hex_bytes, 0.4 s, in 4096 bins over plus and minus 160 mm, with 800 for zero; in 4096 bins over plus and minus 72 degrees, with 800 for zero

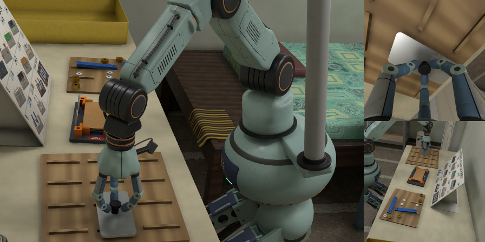R -61 791 1069, -1 100 -1, 21 0 -98, 25, tips 0 -20 147, 18 11 146, -18 10 147. Base. Camera 837, 5 47 88, 99 -11 0

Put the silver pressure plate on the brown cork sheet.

7F77F67EB800800800F678008707CA77A7AE7BB88C7B07AD800800800
